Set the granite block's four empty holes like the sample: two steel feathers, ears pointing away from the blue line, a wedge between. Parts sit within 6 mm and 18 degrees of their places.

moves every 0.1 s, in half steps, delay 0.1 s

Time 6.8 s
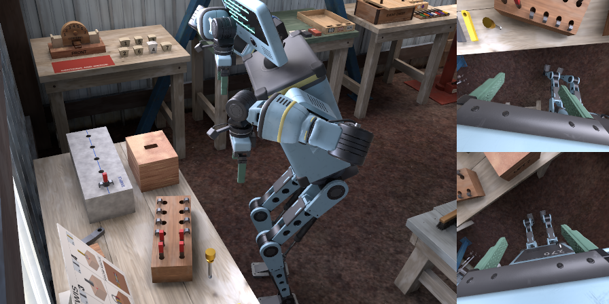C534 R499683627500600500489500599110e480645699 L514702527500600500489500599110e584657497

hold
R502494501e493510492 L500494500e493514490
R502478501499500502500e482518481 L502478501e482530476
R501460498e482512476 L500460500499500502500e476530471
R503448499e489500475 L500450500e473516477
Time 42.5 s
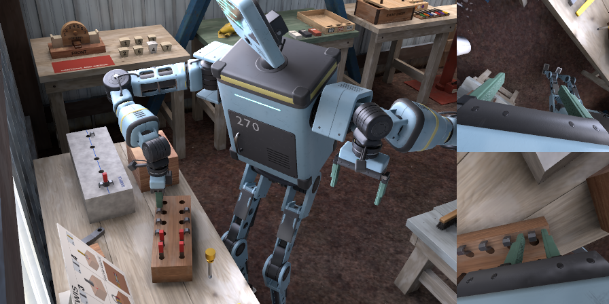C534 R449756549500600500492500600027e410678611 L588684481500600499419501559110e658651504

hold
hold
hold
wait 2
R500484500
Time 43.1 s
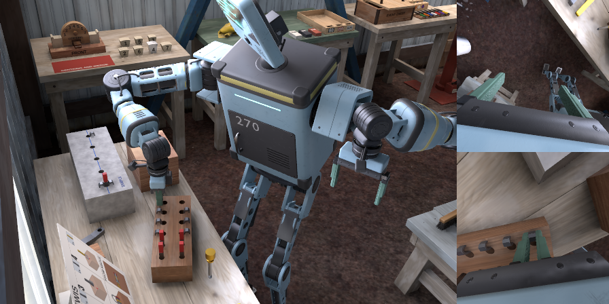C534 R449756549500600500492500600014e410678610 L588684481500600499419501559110e658651504

R500466500e499478504
R500450500e498468506
R500438500
R500432500
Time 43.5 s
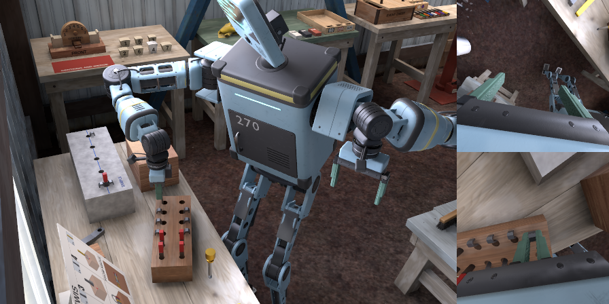C534 R449746549500600500492500600014e409672612 L588684481500600499419501559110e658651504

R499428504
R486426516500496500500
R469426532500494500500
R452440551501492498500
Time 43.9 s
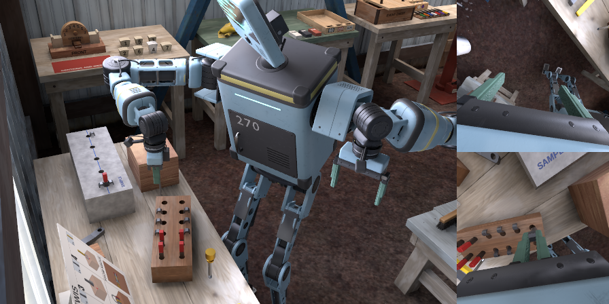C534 R445729552500600500489500599014e408665619 L588685480500600499419500559110e658651504

R436456566502492501500
R427470573502492501500e503492603
R425478577500492500500
R425484577500492500500
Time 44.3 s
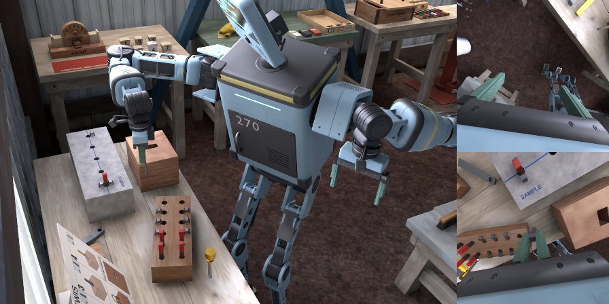C534 R430722568500600500483500599014e409664642 L588685481500600499419500559110e658651504

R423488577502492501500
R423492577502492501500
R423496578500492500500
R423498578500492500500
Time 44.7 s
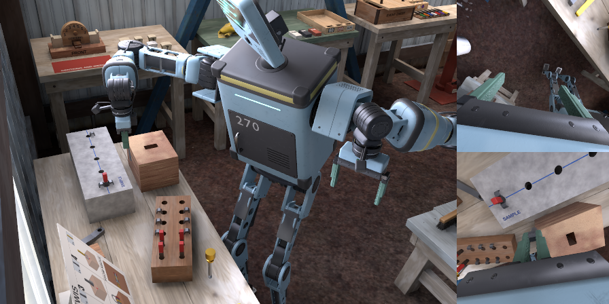C534 R413720585501600500477500597014e415667662 L588684481500600499419500559110e658651504

R423498578500492500500
R423500577501492503500
R423502577501492503500
R423500577500492500500
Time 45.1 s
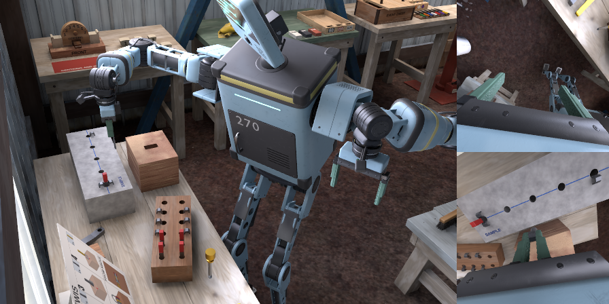C534 R396720602500600500471500596014e422670674 L588684481500600499419500559110e658651504

R423500577500492500500
R423502577500492500500e517512523
R423504578502492501500e513512517 Le500498500
R423504577501492503500
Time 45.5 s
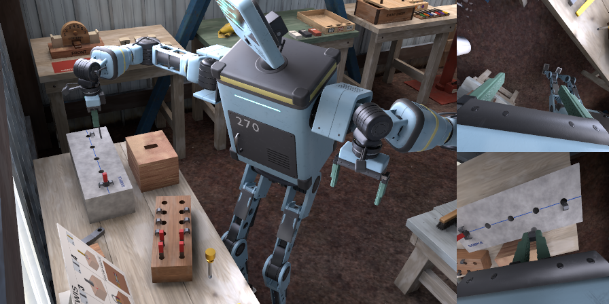C534 R379721620501600501465500594014e426672680 L588685481500600500419500559110e658652504

R425502573499492502500
R439514563502490501500
R455508543499492502500
R475506523
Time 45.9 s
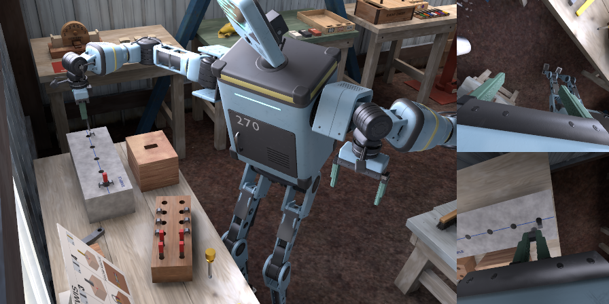C534 R366722634501600500460500592014e427671680 L588684481500600499419501559110e658651504

R491504507502498501500
R497502501502498501500
hold
hold
hold
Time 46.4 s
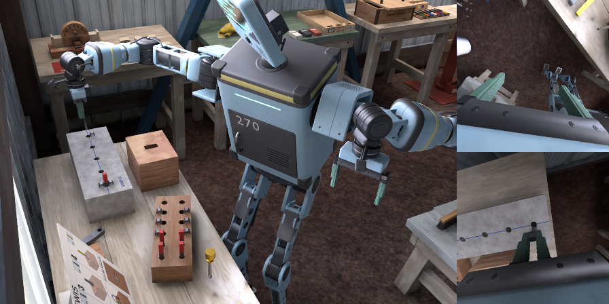C534 R365723635500600500459500591014e426671680 L588684481500600499419501559110e658651504

hold
R501518498
R499534497
R498538499
R498532499
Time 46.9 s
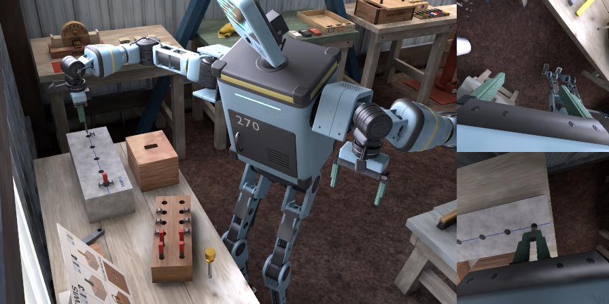C534 R364728635500600501459500591014e426671680 L588684481500600499419501559110e658651504

R500532500
R498534499
R498546499
R498556499
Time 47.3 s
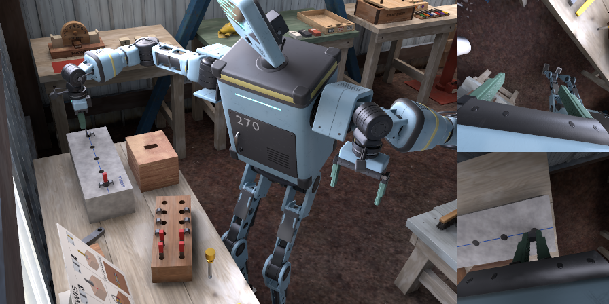C534 R364737635500600501459500591014e426671679 L588684481500600499419501559110e658651504

R499550497
R499536497
R498520499
R498510499500500500521
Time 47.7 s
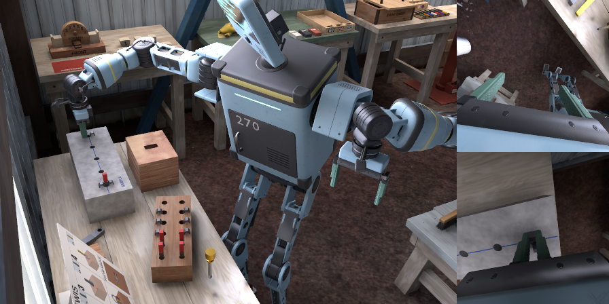C534 R364745635500600501459500591014e424672678 L588684481500600499419501559110e658651504

hold
hold
hold
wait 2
R502478501
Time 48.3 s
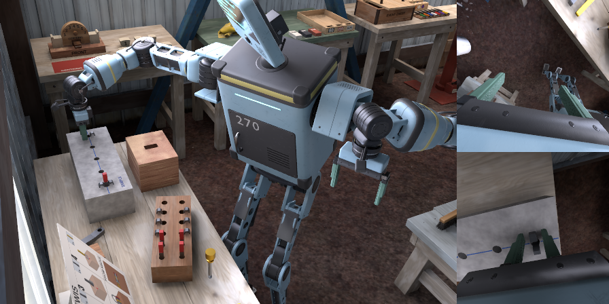C534 R364746635500600501459500591035e424672677 L588684481500600499419501559110e658651504

R505458498e509504510
R524452481500504500500e510506514
R546458461500506500500e510504514
R563472442500506500500e507500511
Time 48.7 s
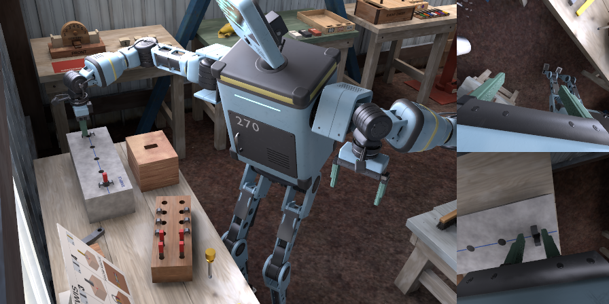C534 R368738632500600500460500592035e426672680 L588685481500600499419501559110e658652504

R576492432500506500500e502500505
R582500427500508500500e497500497
R582500427501508498500e491498488
R582500427501506498500e485498482
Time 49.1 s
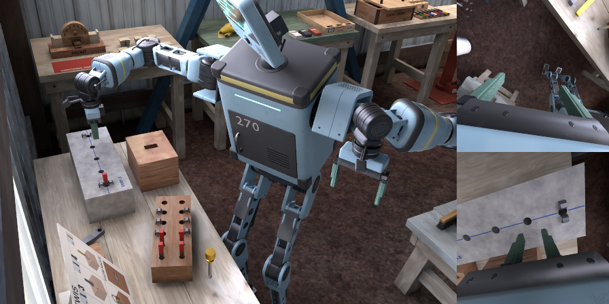C534 R384735617499600501465499594035e426672679 L588684481500600499419501559110e658651504

R582500427498506499500
R582502427498506499500
R582500427501508498500
R582500427501508498500
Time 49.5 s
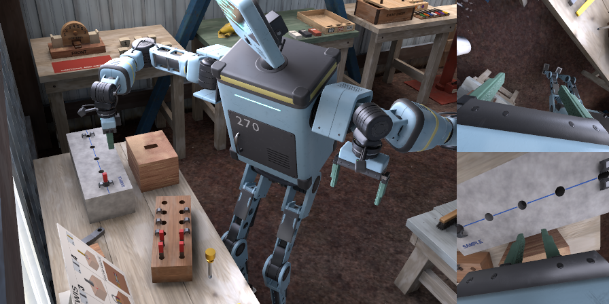C534 R402735600500600500470500595035e421671672 L588684481500600499419501559110e658651504

R582502427500506500500
R583502430500506500500e465488432
R582502427498508499500e466482424
R580502427498508499500e468486412
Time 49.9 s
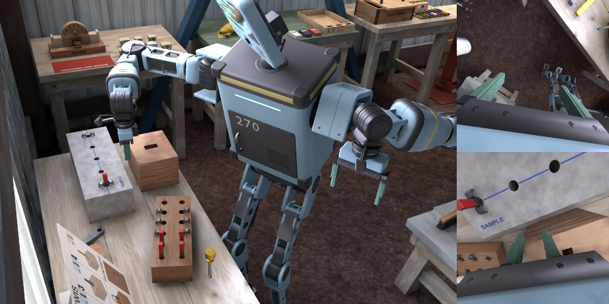C534 R420735584499600501475499597035e413668657 L588684481500600499419501559110e658651504

R582504427501506498500
R583504428501506498500
R583506428498508499500
R582508427498508499500
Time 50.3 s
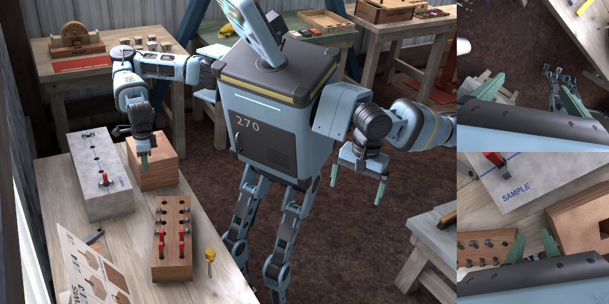C534 R439736568500600501480499598035e408668634 L588684481500600499419501559110e658651504

R582510427500506500500e500496381
R579512429500506500500e511498381
R581514429498508499500e521506384
R581522429498508499500e528514387
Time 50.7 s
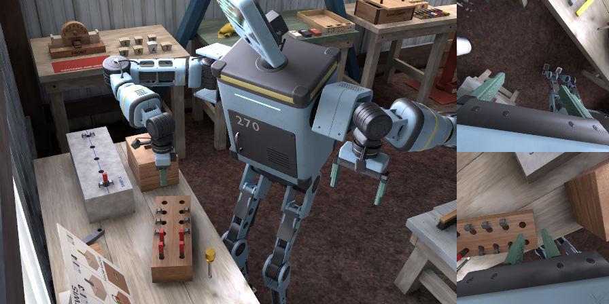C534 R456739552500600501485499599035e410668607 L588684481500600499419501559110e658651504

R575530434500506500500e535520396
R557534448500506500500e532524424
R536536466498506499500e523524453
R518528485e510516478
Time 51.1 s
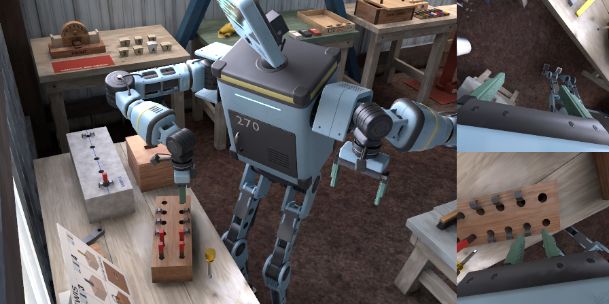C534 R471746539500600501491499600035e417673589 L588684480500600499419501559110e658651504

R504512495
hold
hold
hold
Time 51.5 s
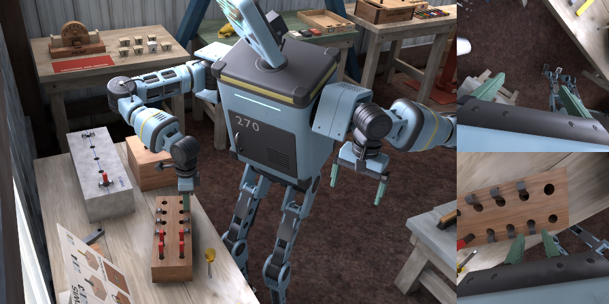C534 R472748538500600500491500600035e417673588 L588684481500600499419501559110e658651504

hold
hold
R500518500
R500534500
R499536497
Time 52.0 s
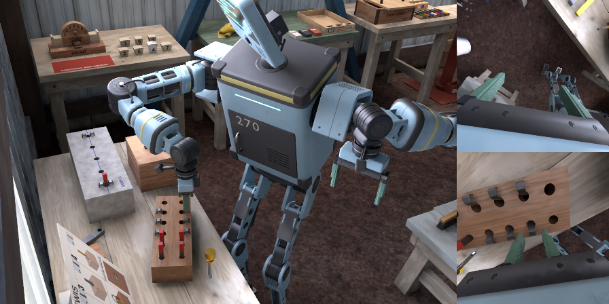C534 R472752538500600500491500600035e418676588 L588684481500600499419501559110e658651504

R499526497
R500514500
R500504500
hold
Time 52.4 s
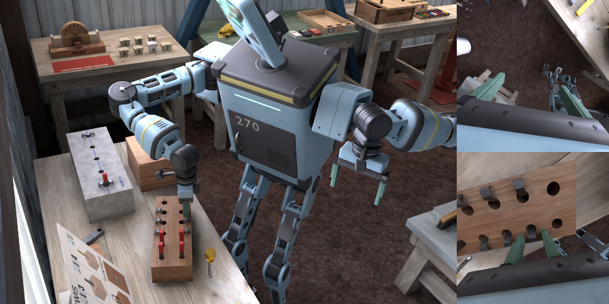C534 R472756538500600500491500600035e418678588 L588684481500600499419501559110e658651504

R500500500500502500466
hold
hold
hold
hold
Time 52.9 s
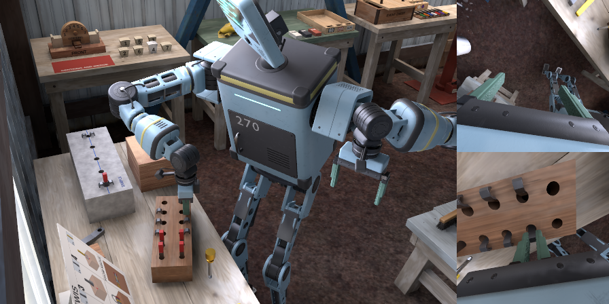C534 R472756538500600500492500600014e418678588 L588684481500600499419501559110e658651504

hold
R500484500
R500466500
R500450500
R502438501
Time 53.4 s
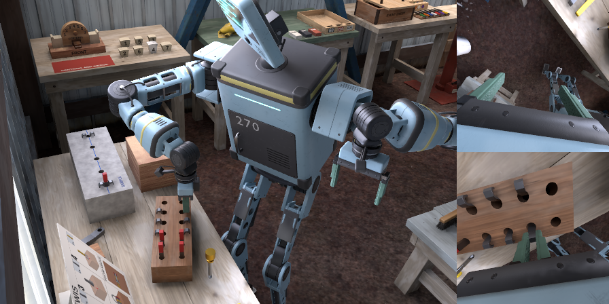C534 R472751538500600500492500600014e417675588 L588684481500600499419501559110e658651504

R500430500
R497428503500498500500
R483428517500496500500e488456528
R465432532500494500500e479456552
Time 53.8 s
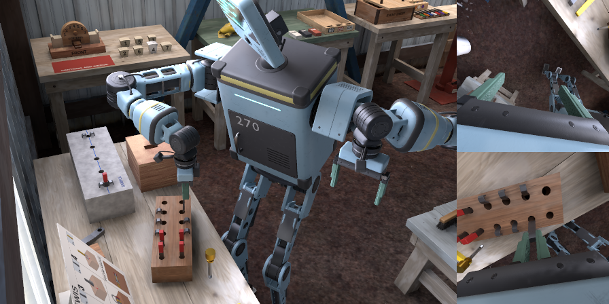C534 R471735538500600500491500600014e416666592 L588684481500600499419501559110e658651504

R442444549501492498500e471468581
R426460565503492499500
R419474571502492501500
R417478570499492502500
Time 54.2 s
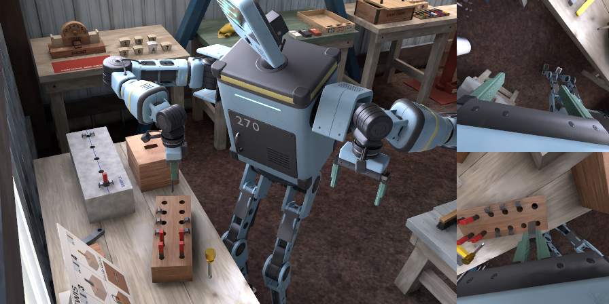C534 R458724550501600500486500599014e409661613 L588685481500600499419500559110e658651504

R417484572502492501500
R417488572502492501500e500502617
R415492571500492500500
R415494571500492500500
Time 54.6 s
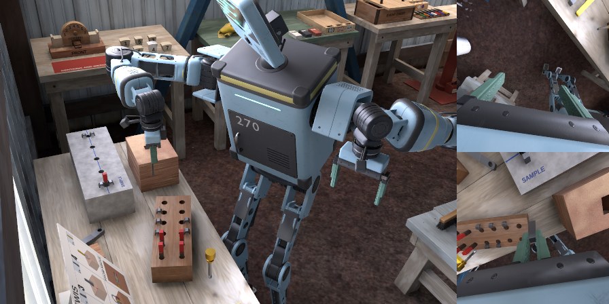C534 R439721566500600500479500598014e409663640 L588684481500600499419500559110e658651504

R416500574502492501500
R415496571501492503500
R415498571502492501500
R417500572500492500500
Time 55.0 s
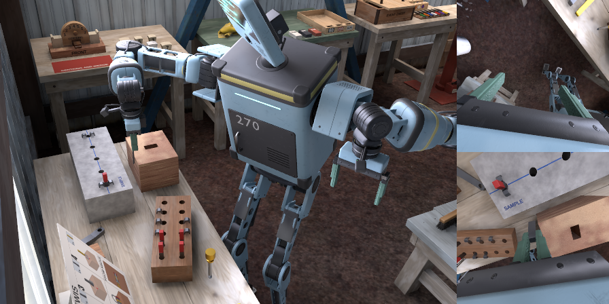C534 R421720582500600500474500596014e415667661 L588684481500600499419500559110e658651504

R417500572500492500500
R415500571500492500500
R415502571499492502500
R417502572501492503500e525514537
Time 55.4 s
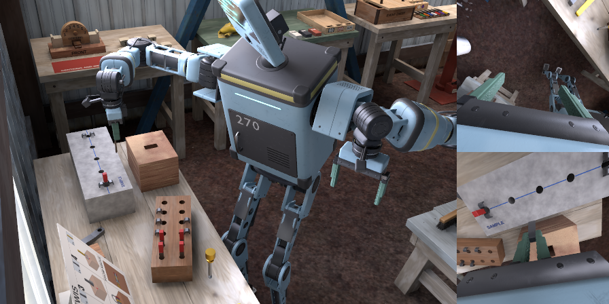C534 R402720598501600500468500595014e422669674 L588684481500600499419500559110e658651504

R417504572502492501500e520514528
R418506568500492500500e515510523
R431506556499492502500e509502516
R451510542501492503500e505502508
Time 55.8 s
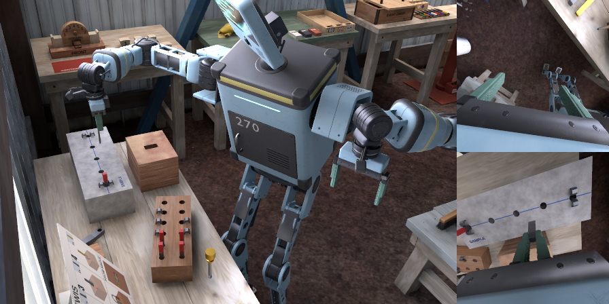C534 R384721614501600500462500593014e425671679 L588684481500600499419500559110e658652504

R473508522e501500504
R491506507500498500500e499500502
R497502501e499500502
Re497500501
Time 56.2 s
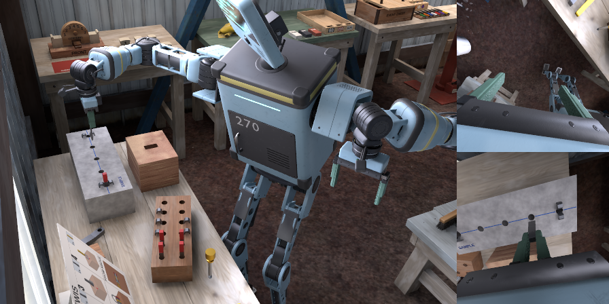C534 R379723619500600500459500591014e426671679 L588684481500600499419501559110e658651504

hold
hold
hold
R501516496
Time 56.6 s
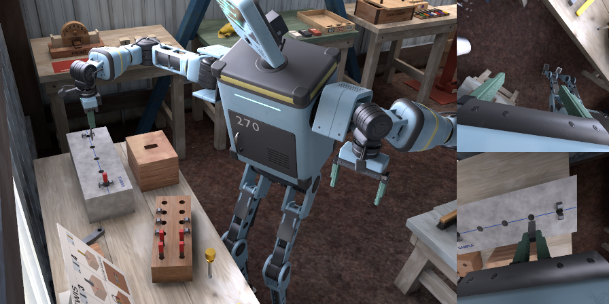C534 R379723619500600500459500591014e426671679 L588684481500600499419501559110e658651504

R502530494
R499534496
R499530497
R500530500
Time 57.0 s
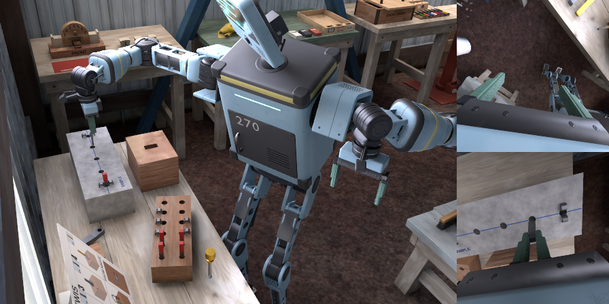C534 R379730618500600500459500591014e425671678 L588684481500600499419501559110e658651504

R502534501
R500546500
R500556500
R502550501
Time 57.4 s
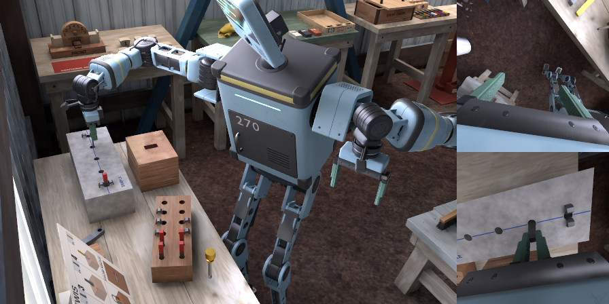C534 R379740618500600500459500591014e425671678 L588684481500600499419501559110e658651504

R502536501
R502522501
R500510500500500500521
hold
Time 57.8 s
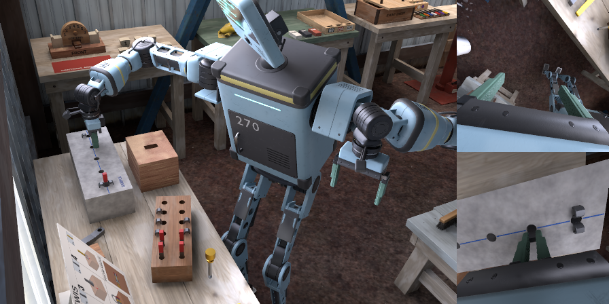C534 R379746618500600500459500591019e424672677 L588684481500600499419501559110e658651504

hold
R500500500
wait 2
R500478500
R504460495
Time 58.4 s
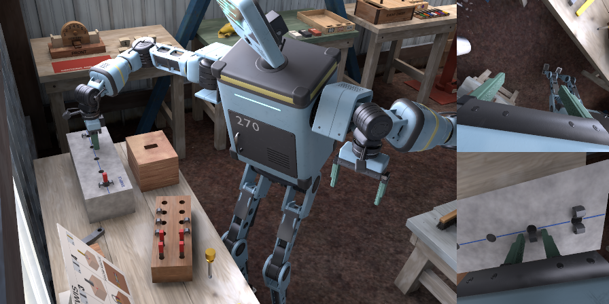C534 R379745618500600501459500591035e424672677 L588684481500600499419501559110e658651504

R525462473500504500500
R547474447500508500500
R561486431500508500500
R566492422500508500500
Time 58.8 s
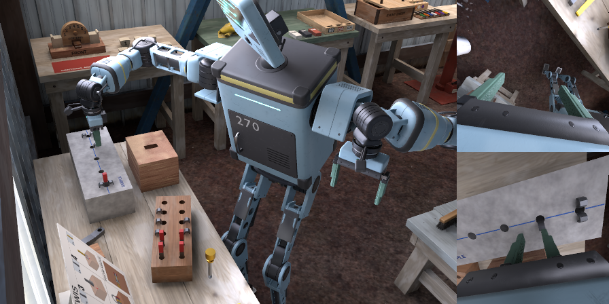C534 R386738610500600500463500593035e423671675 L588684481500600499419501559110e658651504

R570496419500510500500
R570498419500510500500
R570500419501508498500e467492444
R572502420501508498500e467486433
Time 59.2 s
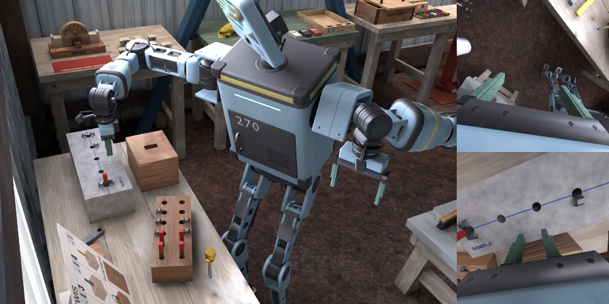C534 R401737592500600501469499595035e416670664 L588684481500600499419501559110e658651504

R570500419500508500500
R569502421500510500500
R569502421498510499500
R569506421498508499500
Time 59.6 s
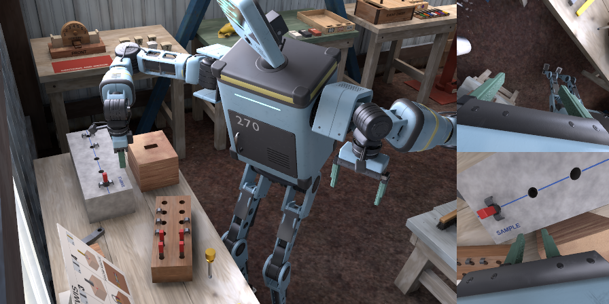C534 R417737574500600501476499597035e410668647 L588684481500600499419501559110e658651504

R570506419498508499500
R570506419500510500500e491492397
R570510419500510500500e498492395
R569512421498508499500e506500396
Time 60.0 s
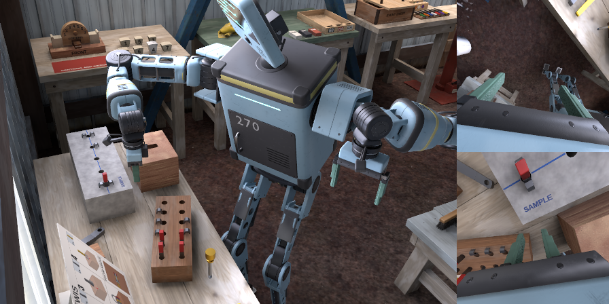C534 R432739556500600501482499598035e408667624 L588684481500600499419501559110e658651504

R568518423498508499500
R565526426500508500500
R551532442500508500500
R533534463498508499500
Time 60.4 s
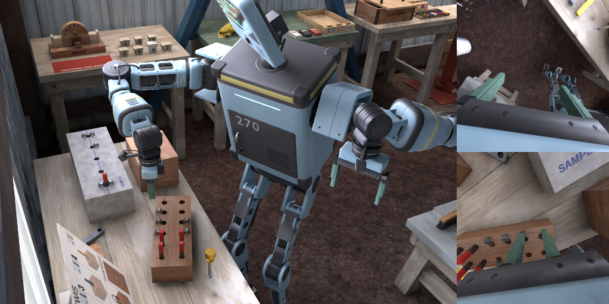C534 R447744540500600501488499599035e411670603 L588684481500600499419501559110e658651504

R515524482498506499500
R504512495
hold
hold
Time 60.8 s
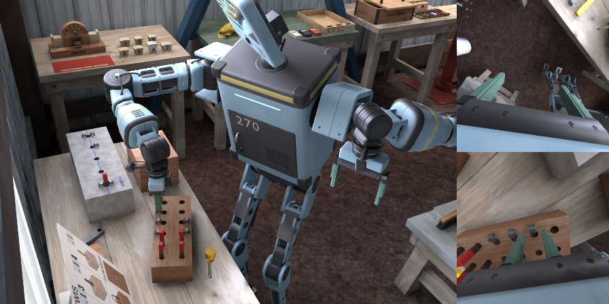C534 R450748536500600500492500600035e412672600 L588684481500600499419501559110e658651504

hold
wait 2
R498518499
R498536499
R500538500
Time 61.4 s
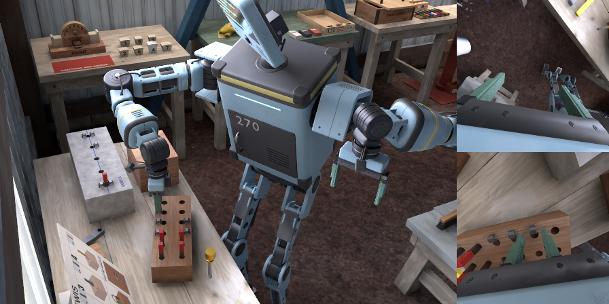C534 R449751536500600500492500600035e413675599 L588684481500600499419501559110e658651504

R500526500
R500514500
hold
R500500500
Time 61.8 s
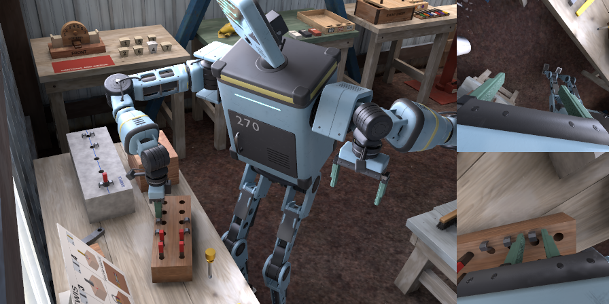C534 R449756536500600500492500600035e413676599 L588684481500600499419501559110e658651504

R500500500500500500466
hold
hold
hold
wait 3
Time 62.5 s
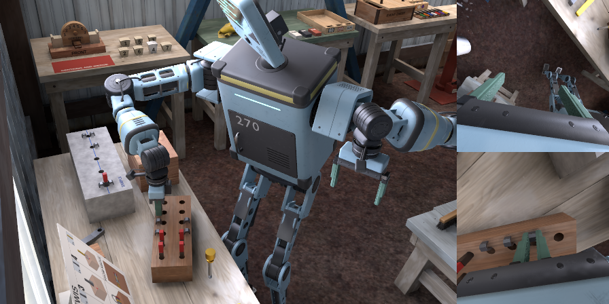C534 R449756536500600500492500600014e413676599 L588684481500600499419501559110e658651504

hold
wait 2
R500484500
R500468500e497476503
R500450500
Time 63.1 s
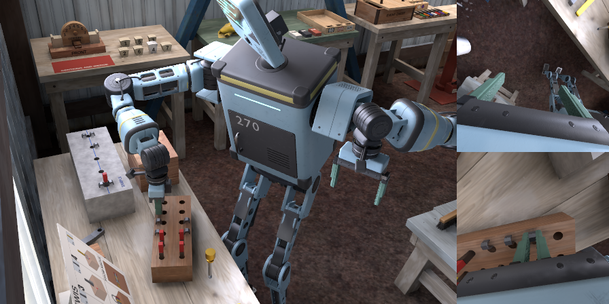C534 R449752536500600500492500600014e413674599 L588684481500600499419501559110e658651504

R501438503
R502430501
R497428503
R483428517500496500500
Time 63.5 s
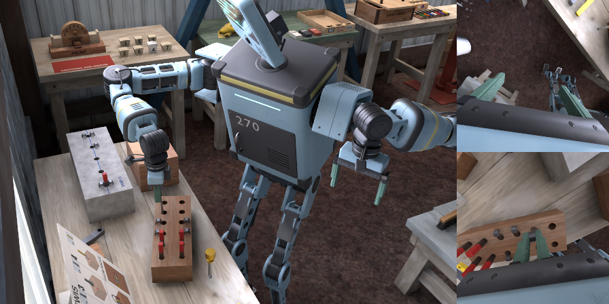C534 R449738536500600500492500600014e412667602 L588684481500600499419501559110e658651504

R466432535500492500500
R448446556503490499500
R432462569503490499500e486482593
R426474575500492500500
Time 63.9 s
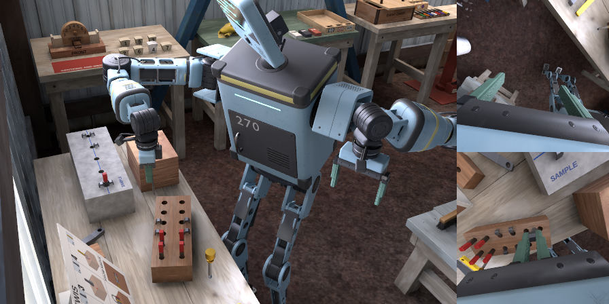C534 R438725547501600500485500599014e409662618 L588684481500600499419500559110e658651504

R425482579500492500500
R424490581502492501500
R423492578500492500500
R423496577500490500500
